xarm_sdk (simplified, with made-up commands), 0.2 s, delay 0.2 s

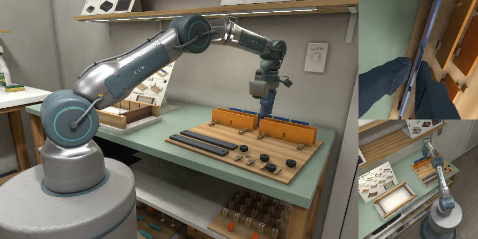R 606 -451 74, 0 0 -100, -94 34 0, 12. Base. Camera -437 -474 359, 89 34 -30, 35 -94 1
arm.set_servo_cartesian([605.9, -450.7, 73.7, 179.9, 0.2, -109.8])
arm.set_gripper_position(115)
base.move(0.0, 0.0, 0.0)

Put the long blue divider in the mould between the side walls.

arm.set_servo_cartesian([606.1, -450.6, 56.3, 179.8, 0.3, -109.8])
arm.set_gripper_position(2)
base.move(0.2, -0.1, 0.0)
